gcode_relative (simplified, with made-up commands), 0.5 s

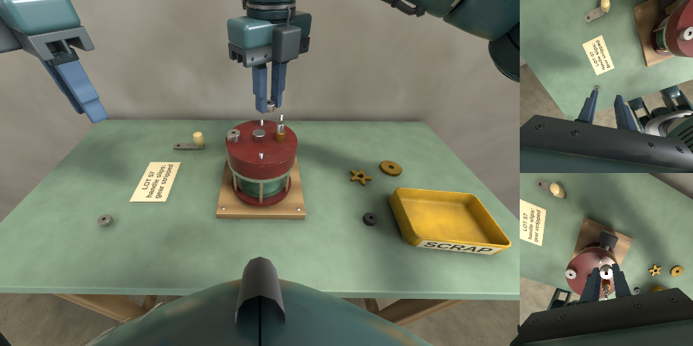R 453 -15 181, 0 -1 -100, 57 -82 1, 22. L 370 230 215, 0 0 -100, -59 -81 0, 30. Base. Head 0 46. Camera 110 1 356, 70 0 -72, 0 -100 0

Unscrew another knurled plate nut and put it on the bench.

T1 G91 G1 X-5.3 Y-128.9 Z18.5 A0.3 B0.2 C-51.1 S0.3
T2 G91 G1 X29.1 Y-140.5 Z-13.3 A0.0 B0.0 C-10.4 S30.4
